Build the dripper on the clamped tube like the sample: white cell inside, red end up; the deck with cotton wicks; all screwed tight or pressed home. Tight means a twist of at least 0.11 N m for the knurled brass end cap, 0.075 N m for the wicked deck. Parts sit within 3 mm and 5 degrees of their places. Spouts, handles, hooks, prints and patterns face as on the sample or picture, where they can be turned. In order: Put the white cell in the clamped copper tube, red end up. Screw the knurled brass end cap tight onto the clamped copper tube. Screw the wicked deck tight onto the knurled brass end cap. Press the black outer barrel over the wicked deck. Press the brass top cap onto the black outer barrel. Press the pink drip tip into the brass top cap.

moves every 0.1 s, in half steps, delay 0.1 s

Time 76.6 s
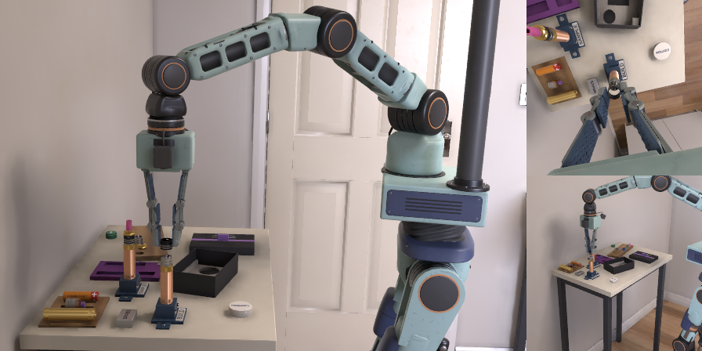C512 R457581522500600500600500502021e528489567

R500512500
R500524503
R500528503
R500524500
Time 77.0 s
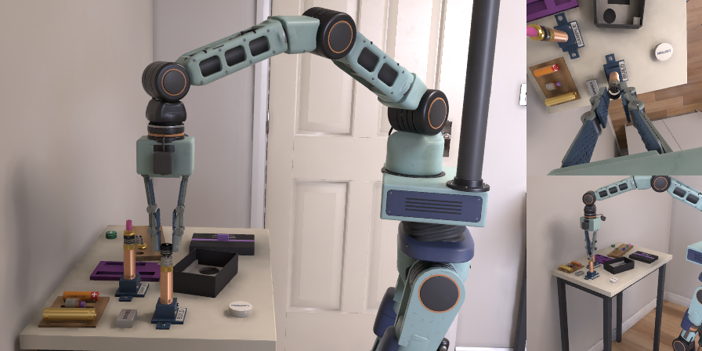C512 R456585522501600500600499503021e528490567

R500522500
R500524500
R500526500
R500530500
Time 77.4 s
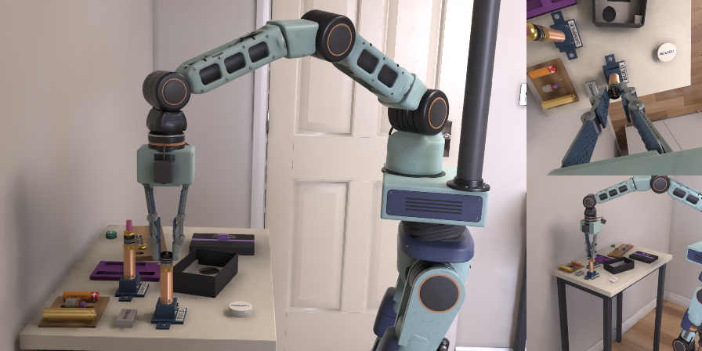C512 R457588522500600500600500503021e527492566

R500524500
hold
hold
hold
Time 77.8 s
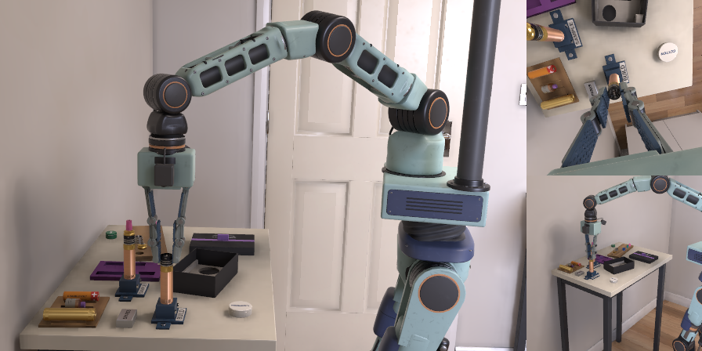C512 R457589522500600500600500503021e527492566

R500514500
R500506500
R500502500
R500498500
hold
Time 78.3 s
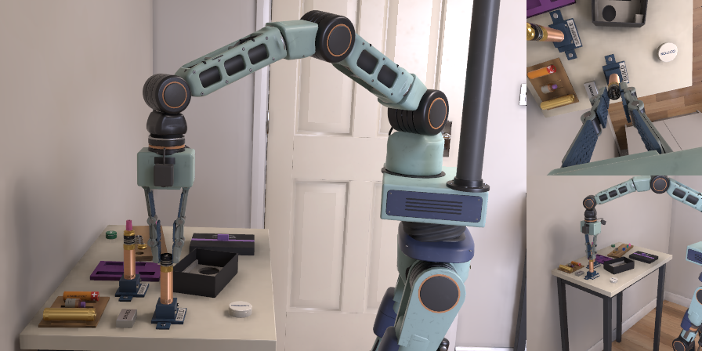C512 R457589522500600500600500503021e527492567

hold
R500498500500502500510
hold
hold
hold
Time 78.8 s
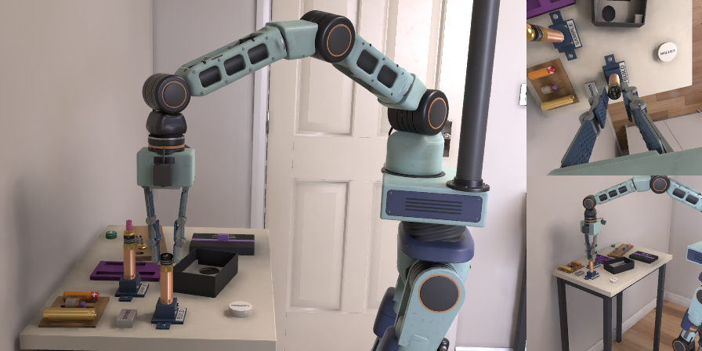C512 R457588522500600500600500502031e527491566

R499490501500498500500
R500472503500496500500
R501468524500490500500
R503480559500478500500
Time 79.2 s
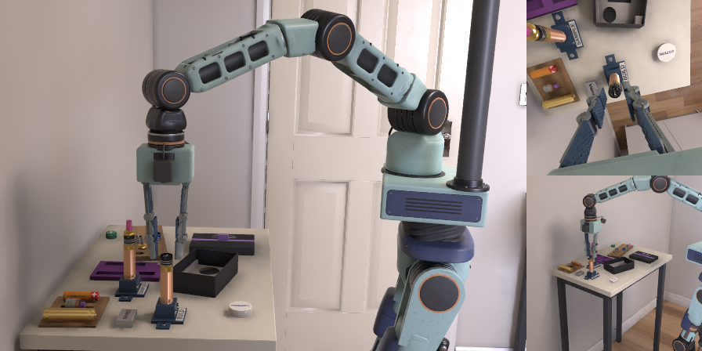C512 R457585522500600500600500504031e528488568

R503498588501470499500
R501510600501464499500
R497518602500462500500
R489522607500462500500
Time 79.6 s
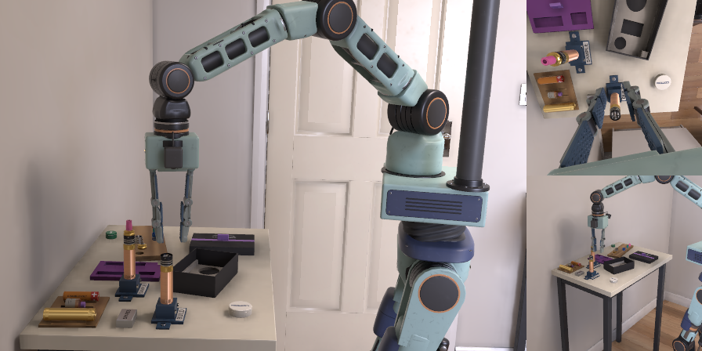C512 R457585542501600500596499528031e529478579

R481522606500462500500
R474520602501464499500
R467520600503464500500
R462522600500462500500
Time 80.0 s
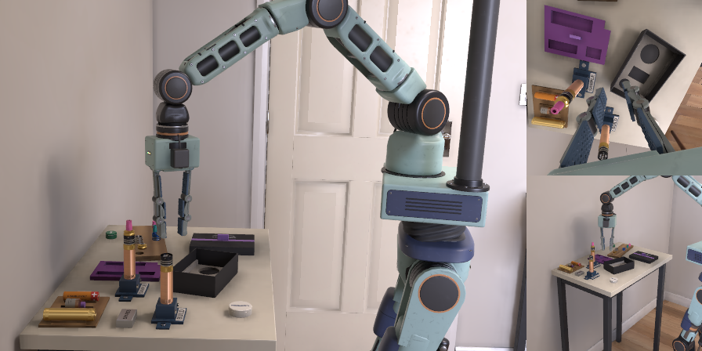C512 R453589562501600500586499551031e525476588

R456520598500462500500
R450520598500462500500
R450520592500462500500
R448520595501462501500
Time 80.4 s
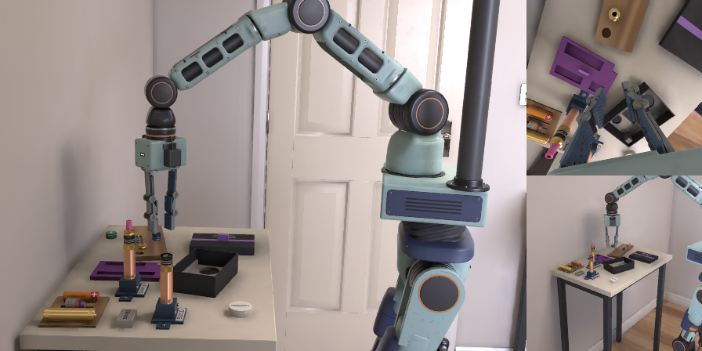C512 R444593583501600500568499573031e518479600

R450524589501464501500
R450532586500464500500
R460542568500468500500
R477550540501476501500
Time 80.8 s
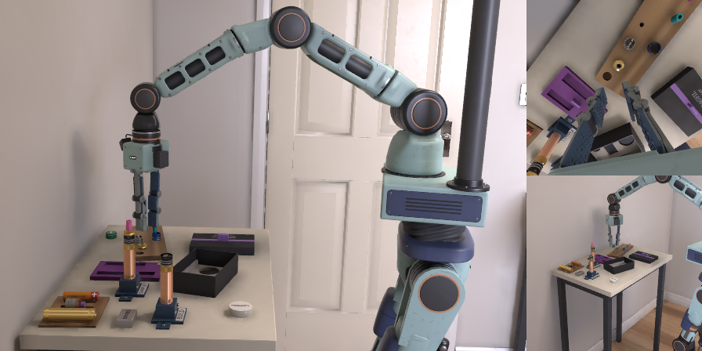C512 R432600606501600500542499591031e508492613

R491538514500486503500
R497516500
R500504500
hold
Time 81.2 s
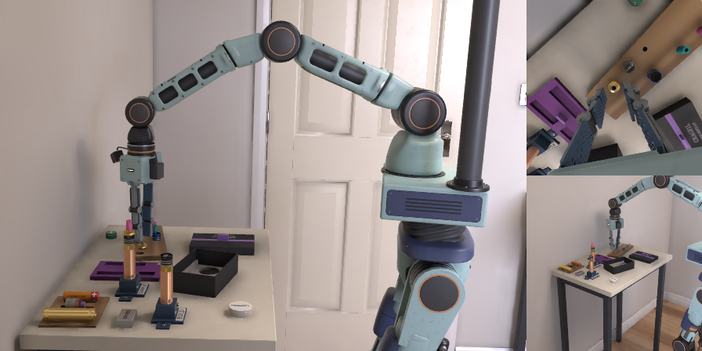C512 R430606609501600500534500594031e507495615

hold
R500510500
R500522500
R500524500
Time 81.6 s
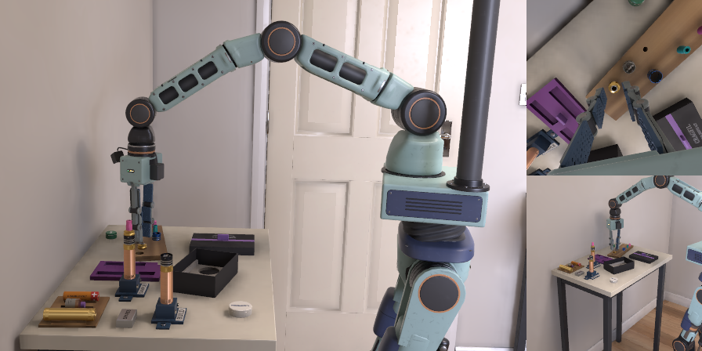C512 R430608609500600500534500594031e506496615

R500516500
hold
R500502500
R500500500500500500469
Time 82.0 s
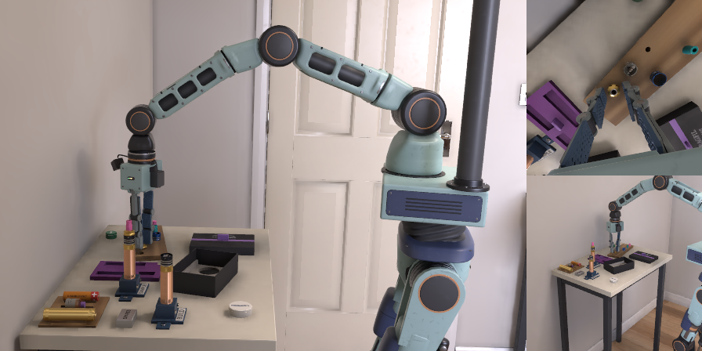C512 R430611609500600500534500594031e506497615

hold
hold
hold
hold
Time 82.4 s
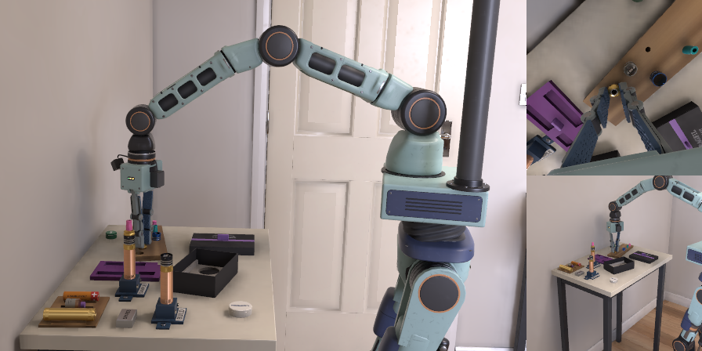C512 R430611609500600500534500594021e506497615

hold
R500496500
R500478500500498500500
R501454496
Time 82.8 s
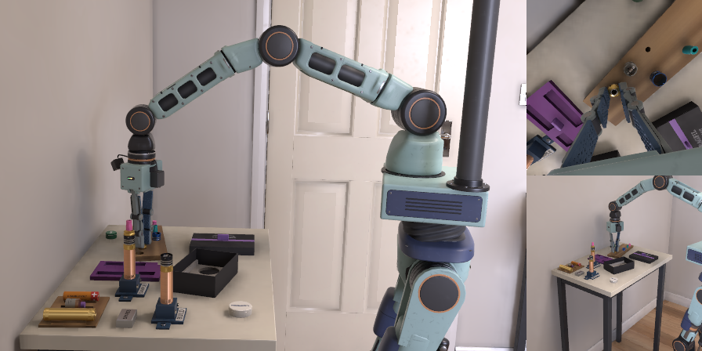C512 R430611609500600500534500594020e506497615

R510430479500498500500
R518422459500496500500
R530438434501496499500
R538460414501496499500
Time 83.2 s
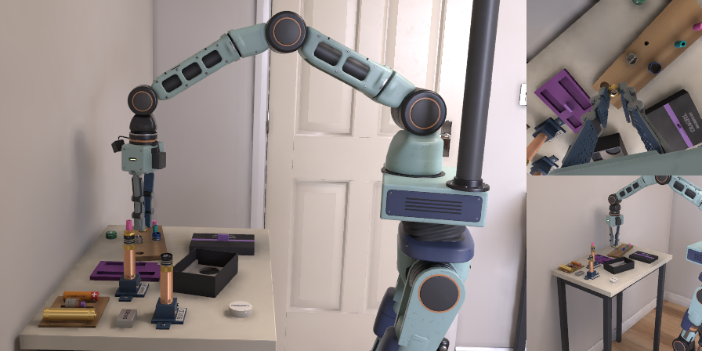C512 R432596603499600500532500595020e512486611

R543474401501494499500e524468462
R543478404e521474465
R543480401499496499500e523478460
R540480401499494499500e523484458
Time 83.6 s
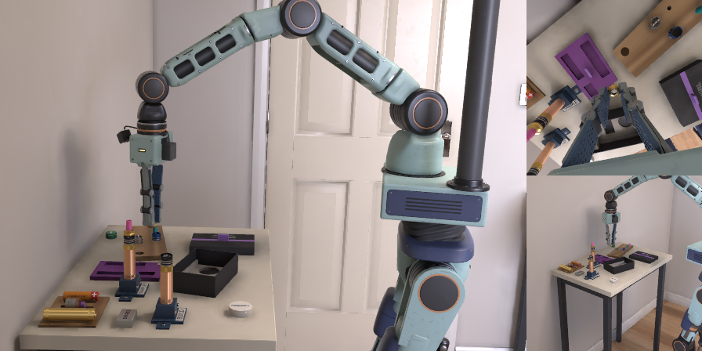C512 R441590582500600501529499596020e518479602

R538478400499494499500
R534478401499496499500
R531480401499496499500
R520488438
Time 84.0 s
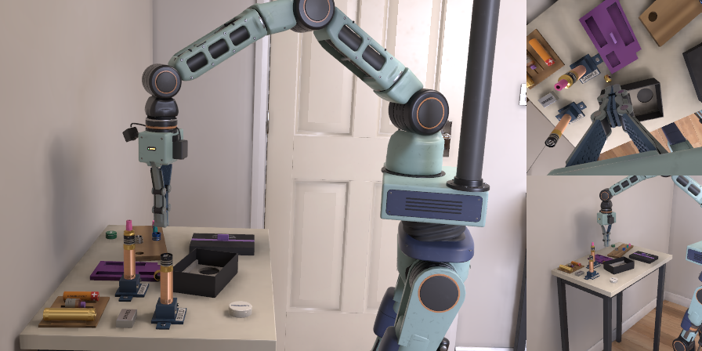C512 R450585560500600501525499597000e522478592

hold
hold
hold
hold
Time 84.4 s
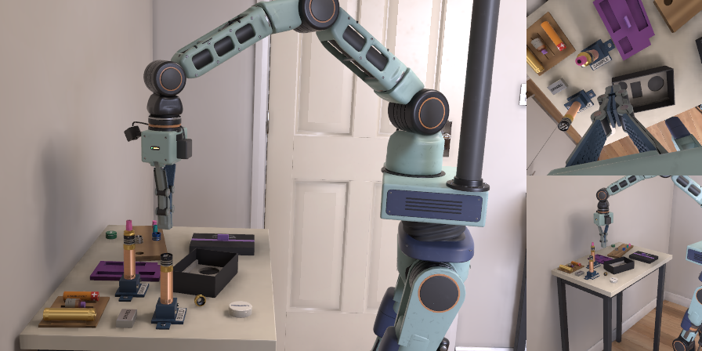C512 R451584555501600501524499597000e522478591

R500500500
hold
hold
hold
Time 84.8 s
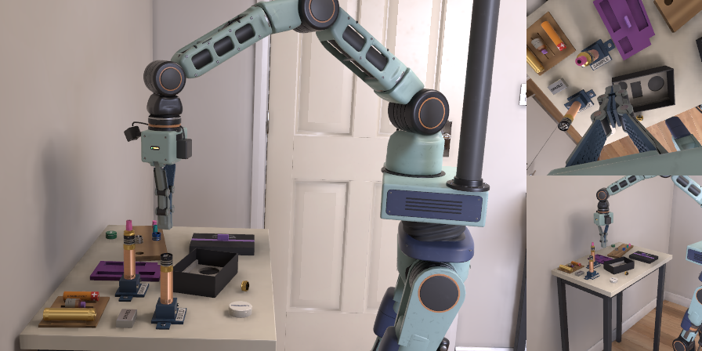C512 R451584555501600501524499597000e522478591

hold
hold
hold
hold
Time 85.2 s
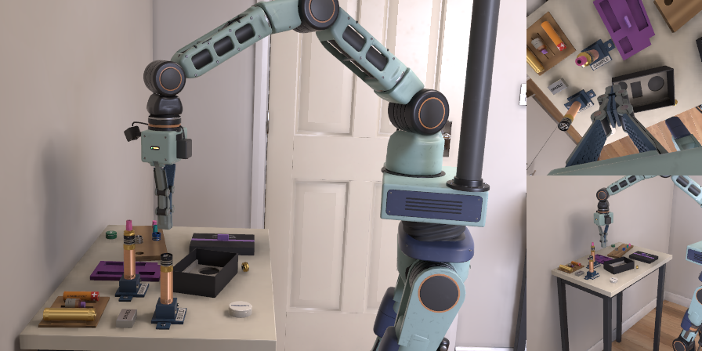C512 R451584555501600500524499597000e522478591

hold
hold
hold
hold
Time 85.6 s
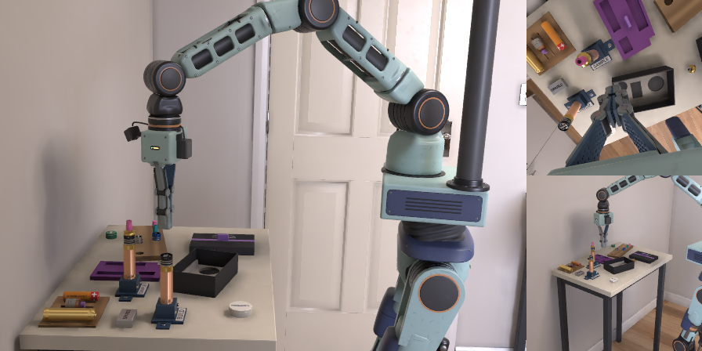C512 R451584555501600501524499597000e522478591

hold
hold
hold
hold
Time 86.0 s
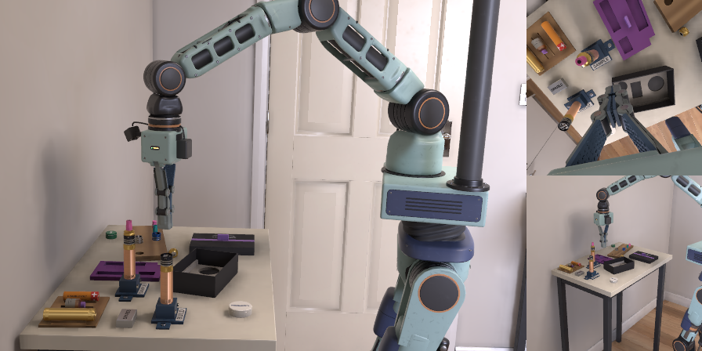C512 R451584555501600501524499597000e522478591

hold
hold
hold
R500506523501496504531
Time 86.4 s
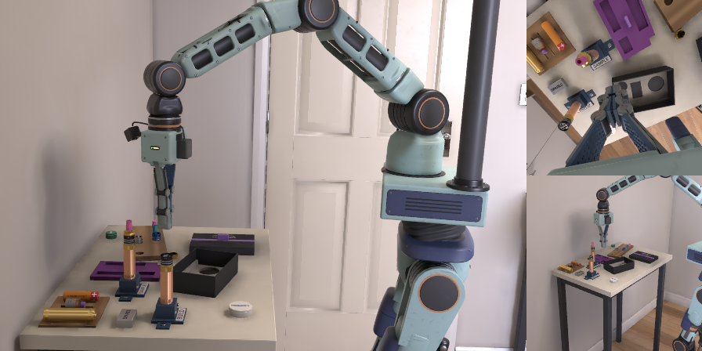C512 R451584555501600501524499597000e522478591

R500514548503492508500
R500520574501486510500
R498526589501482510500
R498528598500482508500
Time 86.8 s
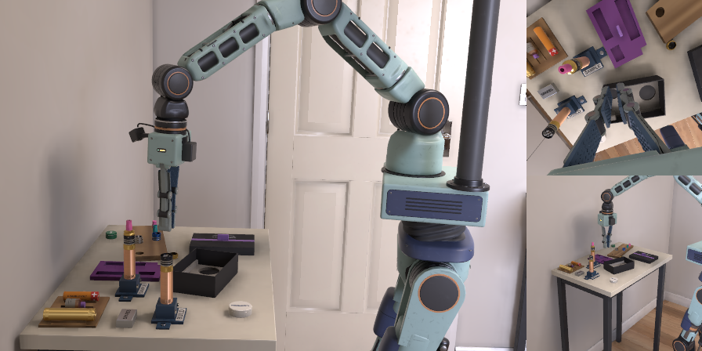C512 R451587564496600502518499598018e524474595

R500530599500482508500
R500530596501480510500
R500536596503480508500
R498548586501482510500
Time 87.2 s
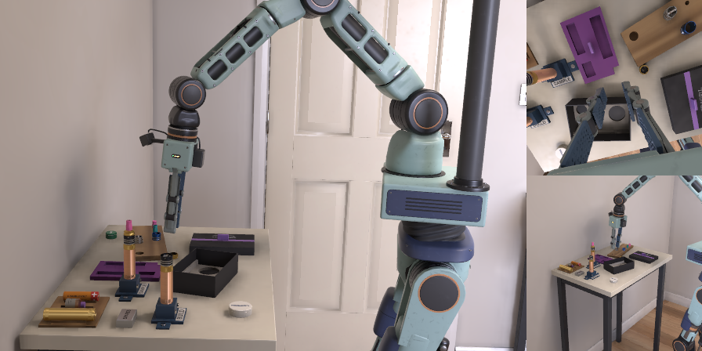C512 R451594588488599500502500600031e525469609

R498562575500482508500
R500560545501486504500
R499552521501490501500
R501530504
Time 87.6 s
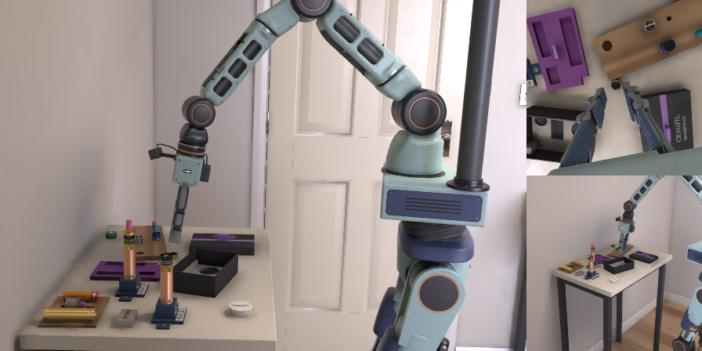C512 R451607601483599499490499599031e520473616

hold
hold
hold
hold
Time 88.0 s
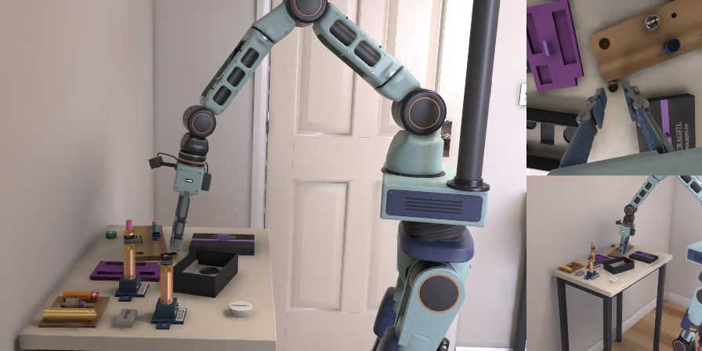C512 R451609602483599499488499599031e520474616

hold
R499500501
hold
R499500501
hold
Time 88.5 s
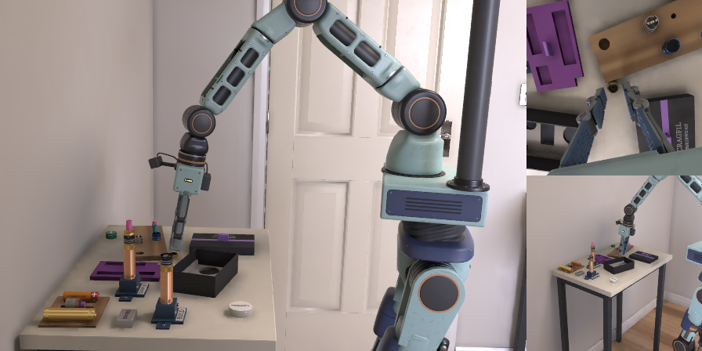C512 R451609602483599499489499599031e520474616

hold
R500516497
R501530496
R500530497
R500518500
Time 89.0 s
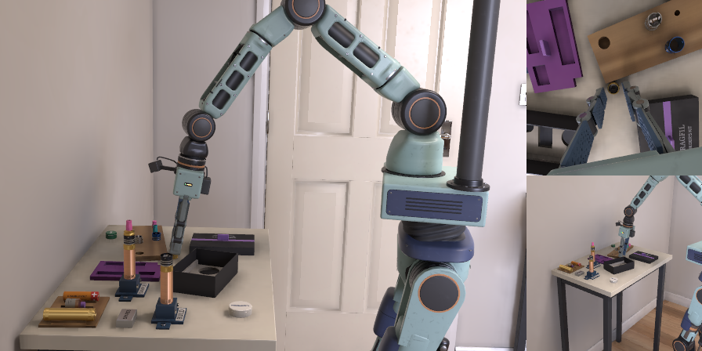C512 R451613601483599499489499599031e518477615

R500510500
R500504500499500501469
hold
hold
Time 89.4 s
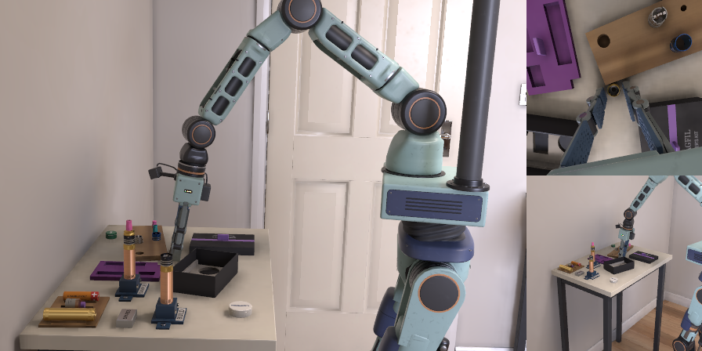C512 R451615601483598498489500599024e517477615

hold
hold
hold
hold
R500492500
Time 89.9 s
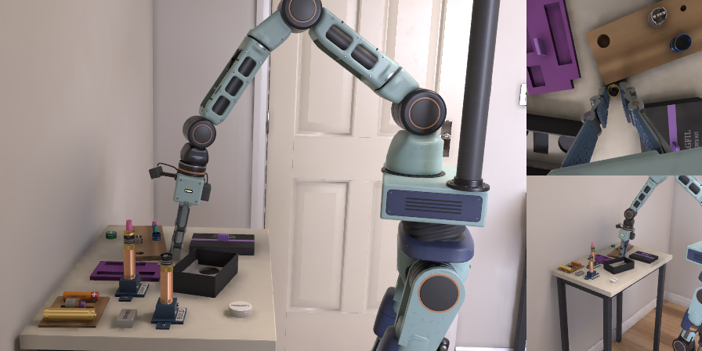C512 R451615601483598498489500599021e517477615

R500482500
R501470501500502497500
R501462504500504494500
R503464511500514489500
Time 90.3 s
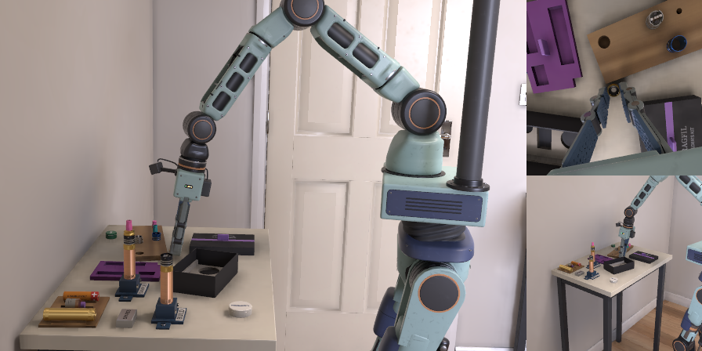C512 R451610602484599498490500599021e519474616

R504474518500524480500
R506484528499536470500
R508496537497542463500
R510500544493546462500
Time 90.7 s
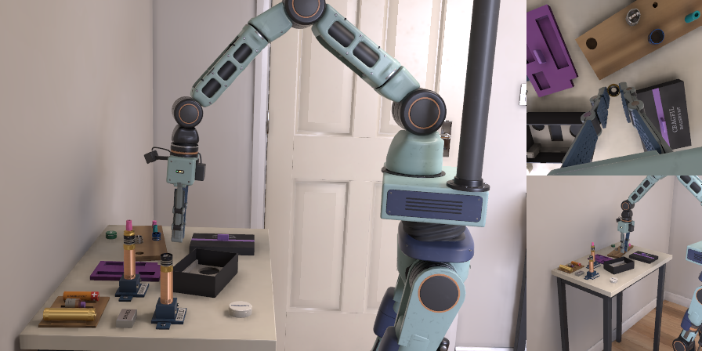C512 R452605606501600500511500599021e516478618

R511500545490548462500
R513500544486548463500
R513502544484546465500
R513504547480546466500
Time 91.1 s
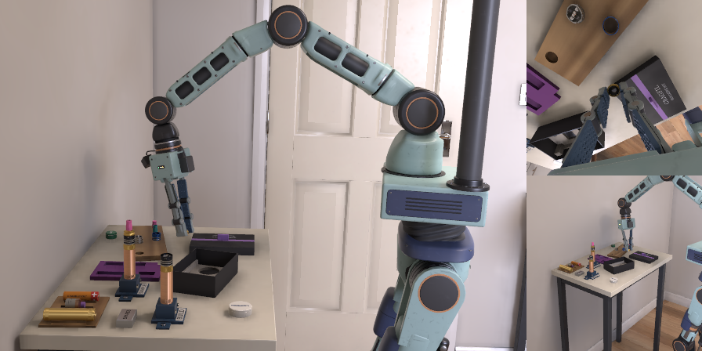C512 R455605616527595486546500589021e509492628

R515502547477548469500
R517502548473548470500
R515502547472546475500
R517504548469548477500
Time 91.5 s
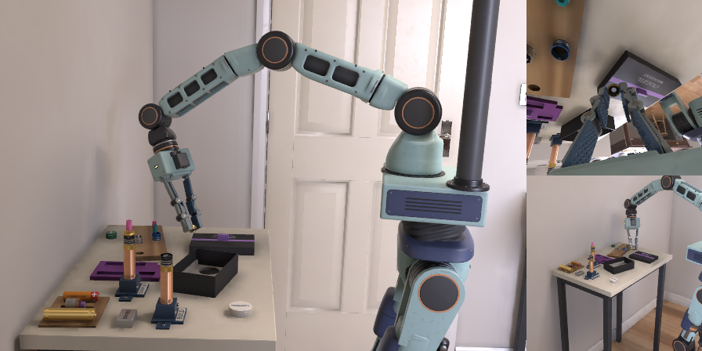C512 R458605626538582458574500567021e507505644

R520504548468548479500
R521504547465548482500
R521504547463548486500
R523504548463548489500
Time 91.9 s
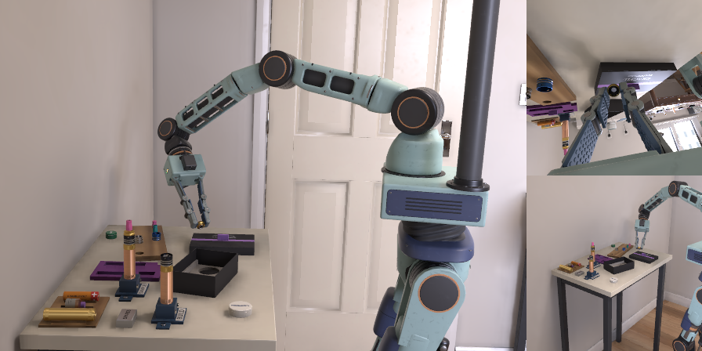C512 R462606637528562427594500535021e513515663

R523504545462546493500
R524506541462546496500
R524506541463544497500
R521510535467538501500
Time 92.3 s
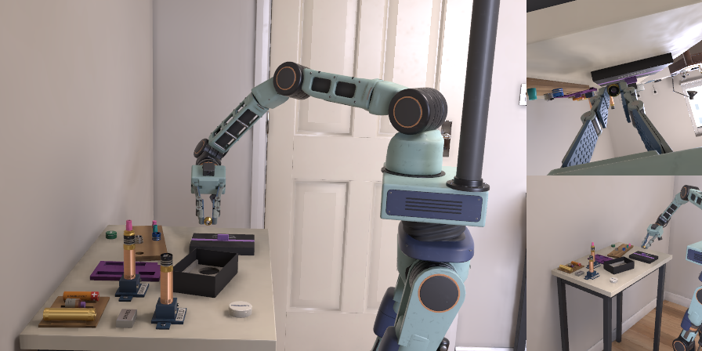C512 R467607646500536407600500500021e525522681

R517518525475530503500
R508526514487518501500
R504528507496508501500
R501522501
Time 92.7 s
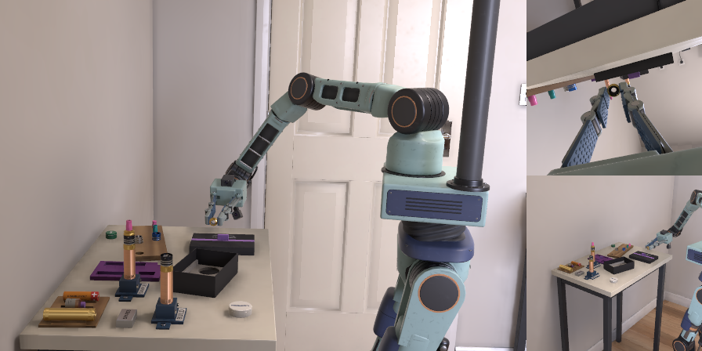C512 R470610651482522404598500481021e531528688

R500516500
hold
hold
hold
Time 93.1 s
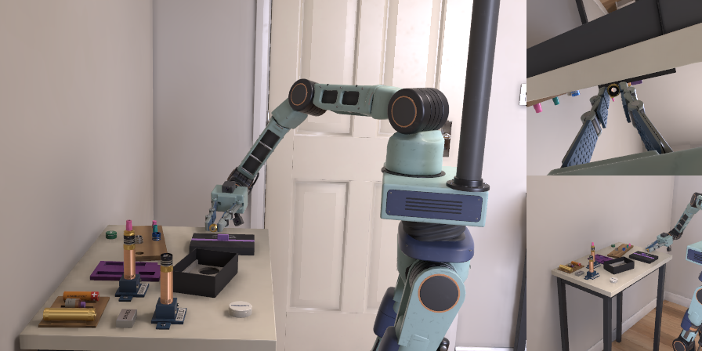C512 R470614651481521404598500480021e531532688

R500506500
R500514500
R500514500
R500510500
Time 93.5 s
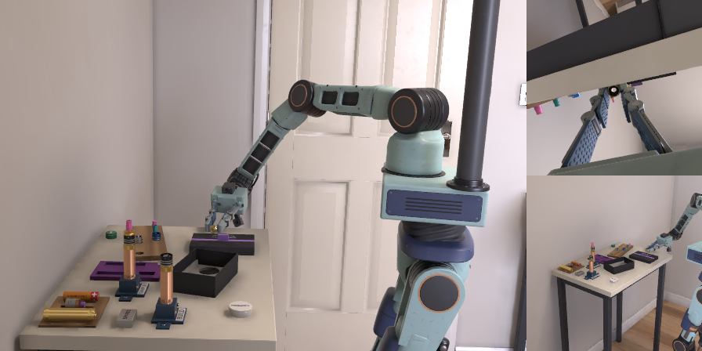C512 R470615651481521404598500480021e531533688

hold
R500502500500500500515
hold
hold
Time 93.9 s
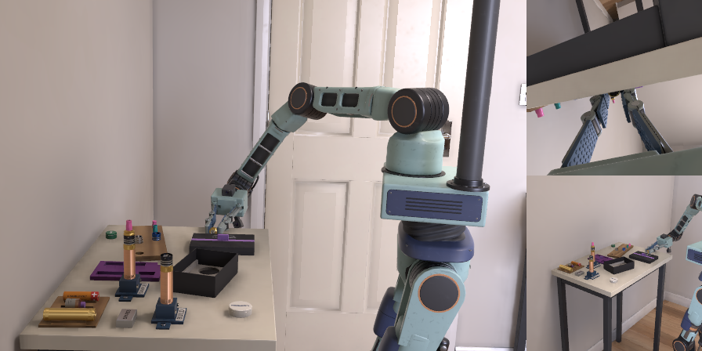C512 R470617651481521404598500480024e531534687

hold
R500500500501500499500
R500498500504500499500
R500496500511500497500
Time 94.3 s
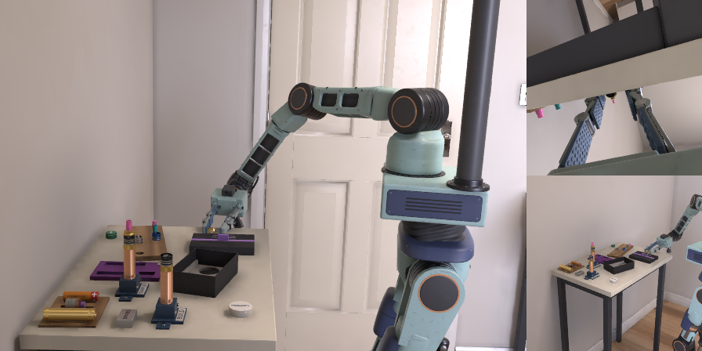C512 R470617651481522404598500480036e531533687

R501494499521500496500
R500492497528500494500
R500490497533500493500
R500492497535500493500
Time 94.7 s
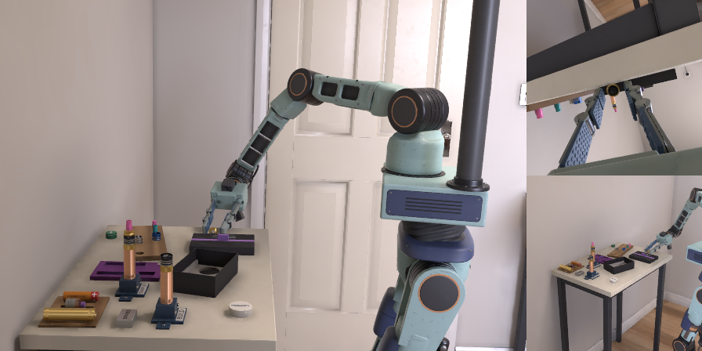C512 R470616651481535408598500480036e530522686

R499492496537500492500
R499494496537498492500
R499494496535498493500
R499494496535500493500
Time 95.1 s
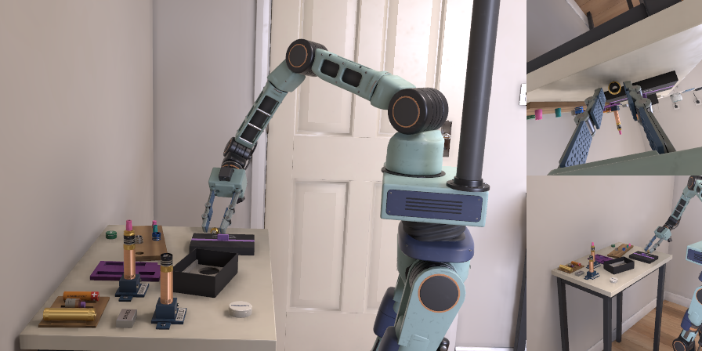C512 R470614650485562423598500480036e527498675

R500494494537500492500
R500496494537500492500
R497498494537500492500
R499498493535500493500
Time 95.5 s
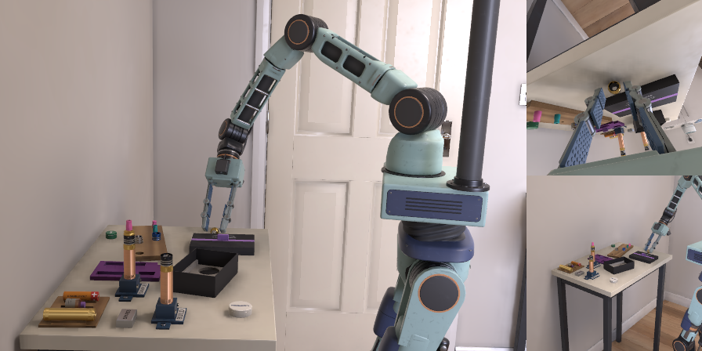C512 R470613649488580441598500480036e525487665

R499498493535498493500
R500498492537498492500
R499500493537500492500
R499500493537500492500
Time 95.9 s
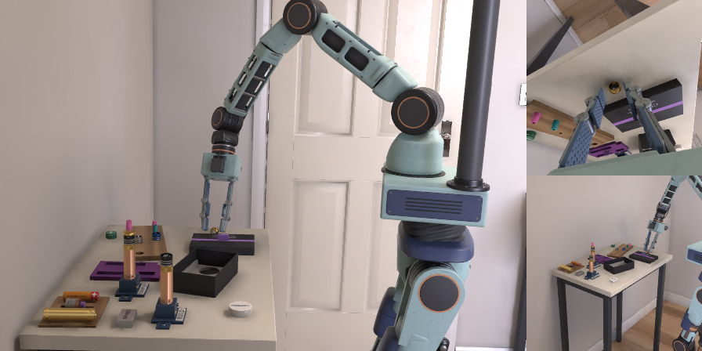C512 R470613648494594468598500480036e522476643

R499500493537500492500
R499500490535500493500
R499502490537500492500
R499502493537500492500
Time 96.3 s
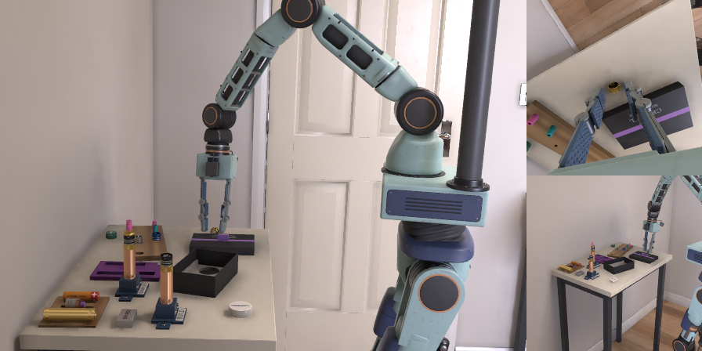C512 R469612646498600491598500480036e520474628

R499502493535500493500
R501502493533500493500
R500502494523500494500
R500502497516500496500
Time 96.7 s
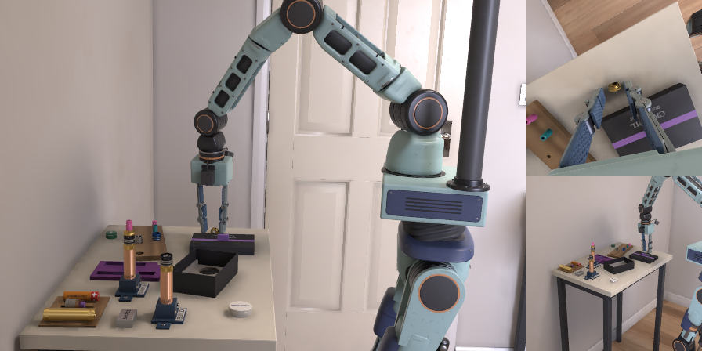C512 R469613645504599517598500480036e518477606

hold
hold
hold
R500506500503502500495
